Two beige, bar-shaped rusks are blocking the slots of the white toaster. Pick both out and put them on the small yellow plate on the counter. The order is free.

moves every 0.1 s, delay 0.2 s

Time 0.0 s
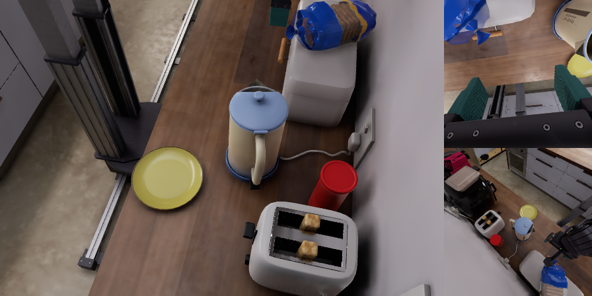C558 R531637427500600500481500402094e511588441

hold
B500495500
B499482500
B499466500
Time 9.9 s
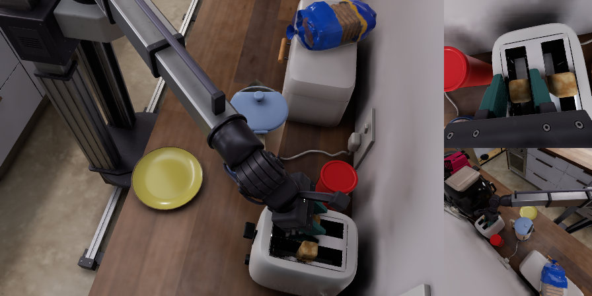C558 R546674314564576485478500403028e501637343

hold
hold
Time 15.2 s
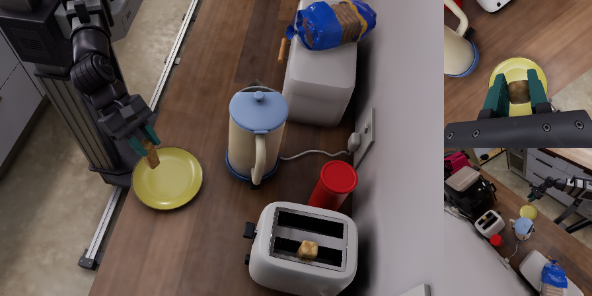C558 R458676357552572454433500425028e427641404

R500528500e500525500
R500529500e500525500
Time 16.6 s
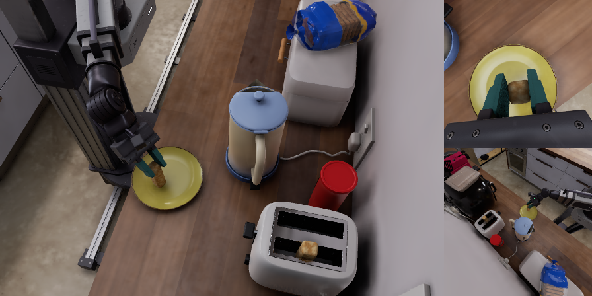C558 R459699357552571453433500425028e427664404

R504504494503500502514
hold
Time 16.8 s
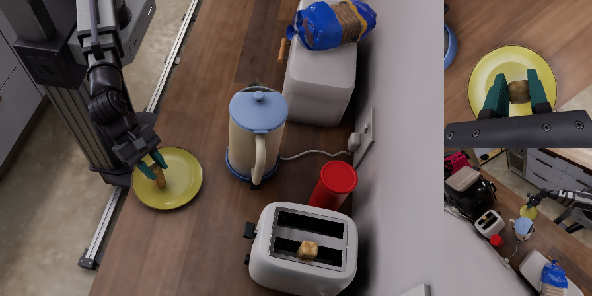C558 R460700355551573455433500425028e429664401

hold
hold
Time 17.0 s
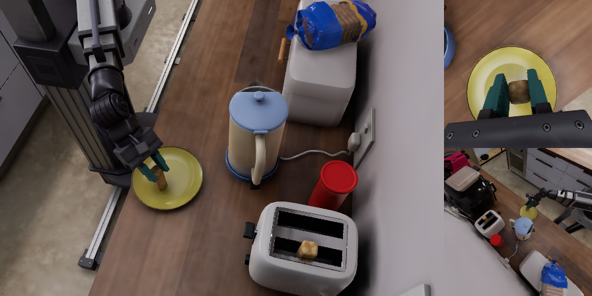C558 R460701354550574456433501425028e429664400

R500500500
hold
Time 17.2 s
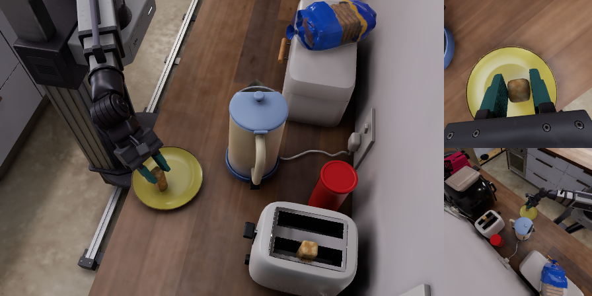C558 R460701354550574456433501425042e430664400

hold
hold
R500498500
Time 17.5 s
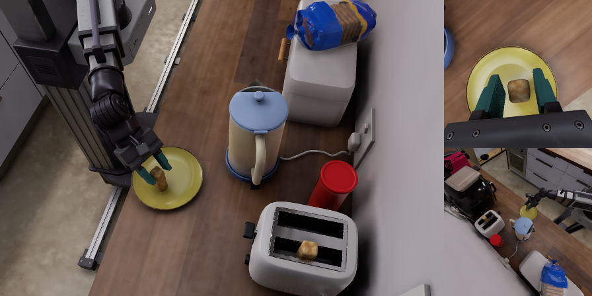C558 R460701354550574456433501425042e430664400

R500493500e501492501
R500485500e501484501
R500477500e500479502
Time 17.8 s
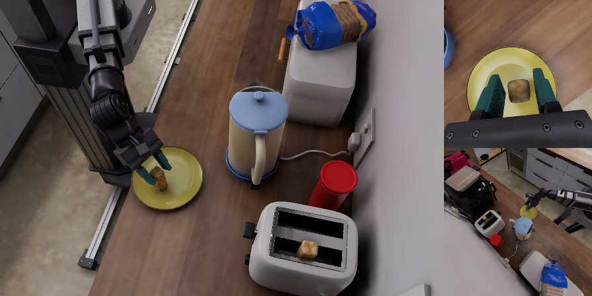C558 R460700354550574456433501425042e430663400

R500470500e499475502
R500469500e499475503
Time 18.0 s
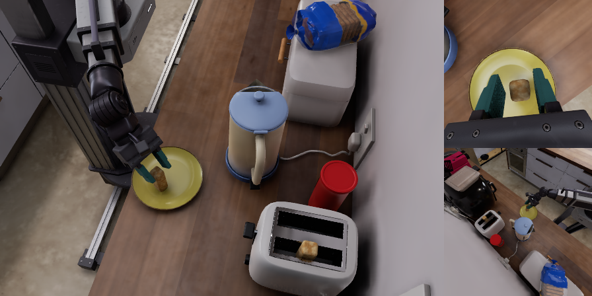C558 R460696354550574456433501425042e430659400

R500470500e499476502
R500471500501500502500e500475501
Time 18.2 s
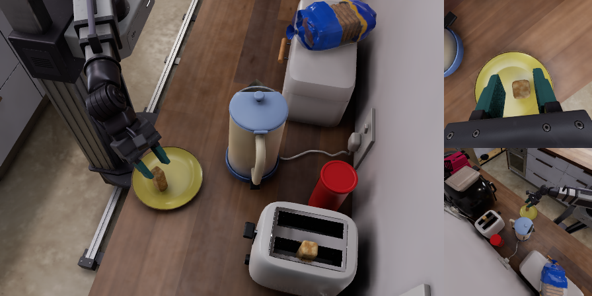C558 R460691354551574455433501425042e429657400

R500471500e500475501
R500472500e500476501
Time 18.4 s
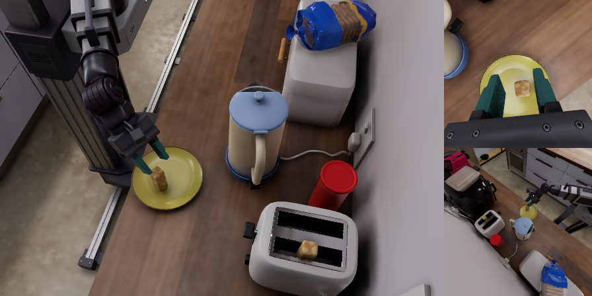C558 R460685354551573455433500425042e429649401

R500472500e500476500
R500476500e501475499
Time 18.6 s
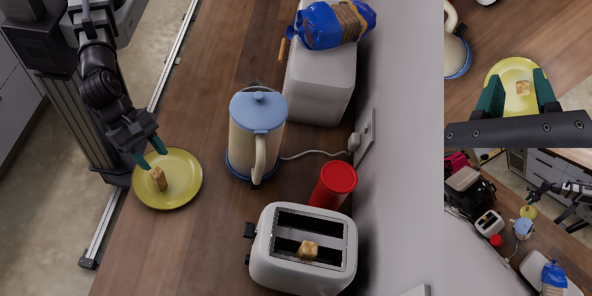C558 R460680354551573455433500425042e429644401

R500482500e502480499
hold
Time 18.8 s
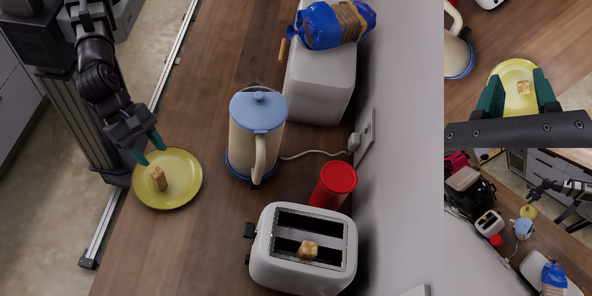C558 R460675354550574455433500425042e429639400

R500499500
hold
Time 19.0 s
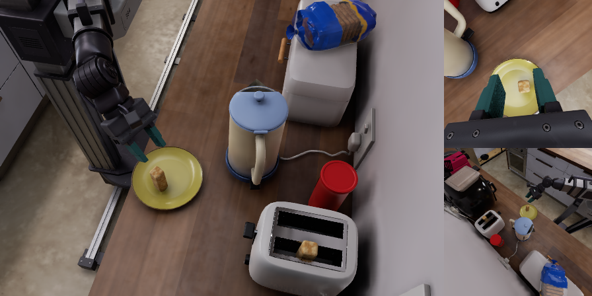C558 R460673354550575456433500425042e430636400

hold
hold
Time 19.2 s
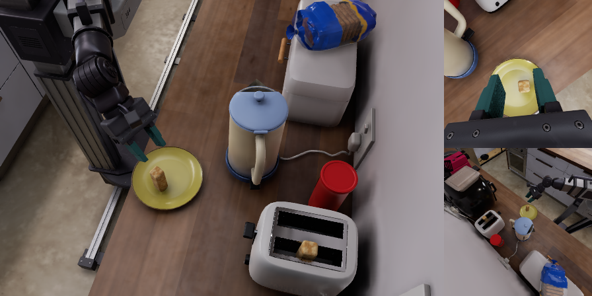C558 R460673354550575456433500425042e430637400

R507500489500498500500
R516500477500496500500
R526500464500493500500
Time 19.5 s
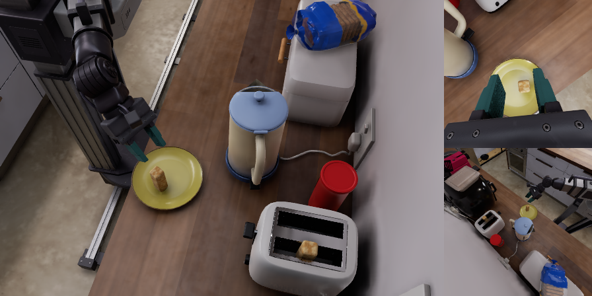C558 R461673354550575456434500425042e430637399

R532500458500491500500
R536500455500490500500
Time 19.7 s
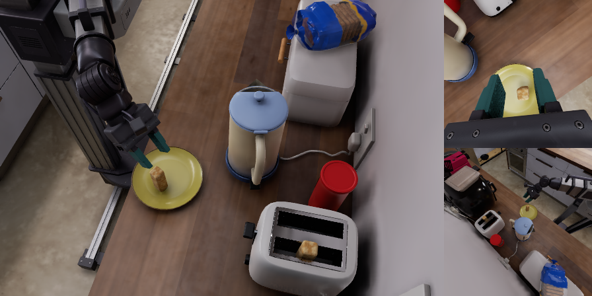C558 R465673347552575458437500422042e434637391

R539500456500490500500
R541500459500490500500
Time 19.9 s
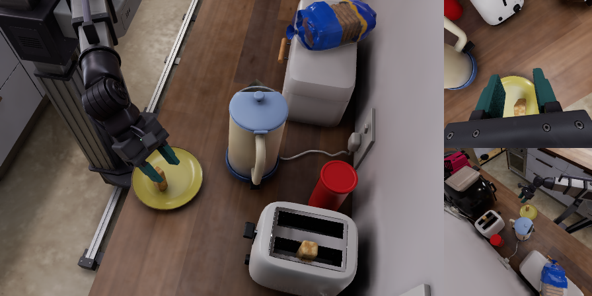C558 R472673338554575462443500418042e439637380

R543500461499490500500
R545500464500491499500
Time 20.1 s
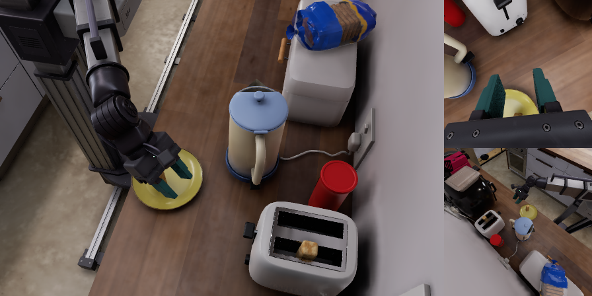C558 R480673330556575466448500414042e445637370

R547500466500491499500
R549499468500490499500
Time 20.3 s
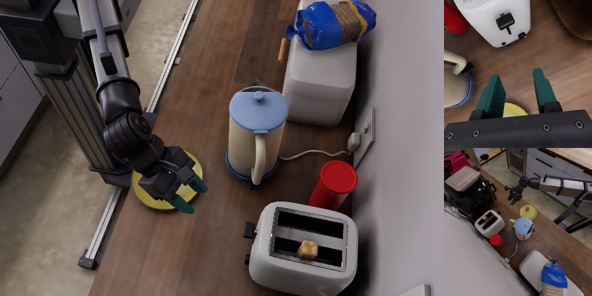C558 R489673322559575470454500411042e452637361

R551499471499490500500
R552499475500490500500
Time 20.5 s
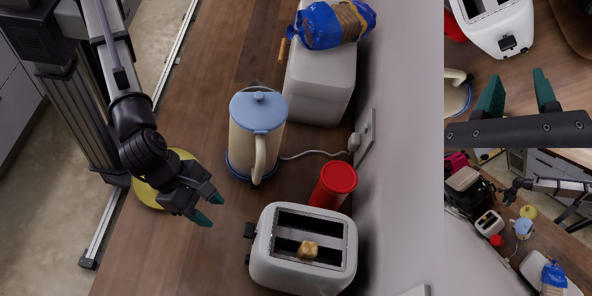C558 R498673316561575474460500408042e460637352

R553499478500491500500
R549499482500492500500
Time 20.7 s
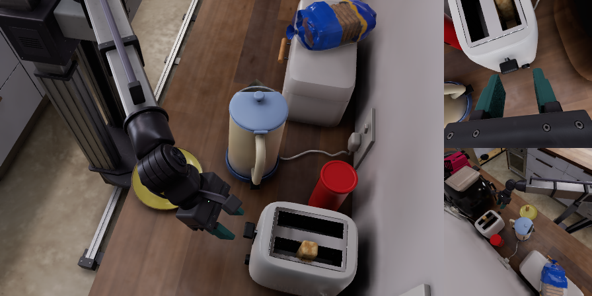C558 R508673311562575478466500406042e468637345

R542500487500493500500
R532500492500494500500
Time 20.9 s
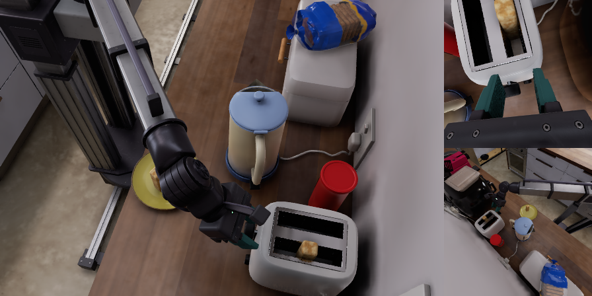C558 R518673306563575481472500404042e477637338

R523500495500496499500
R513499498
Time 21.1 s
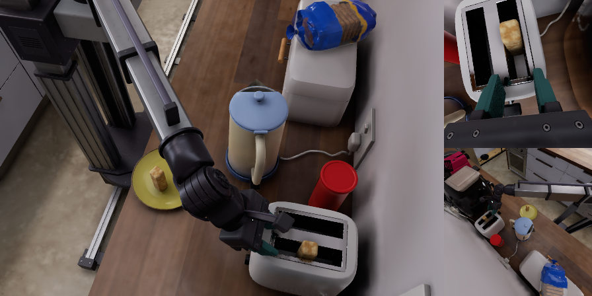C558 R525673305564575484476500403042e483637335

hold
R501499500
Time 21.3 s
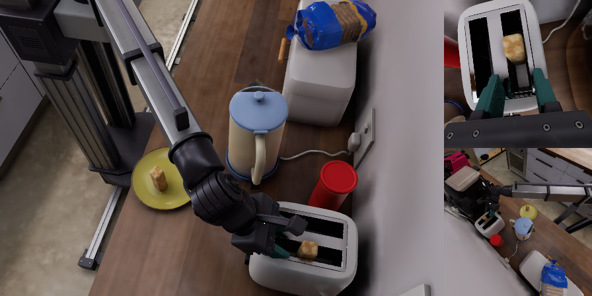C558 R528674304565575485478501403042e486637333

hold
hold
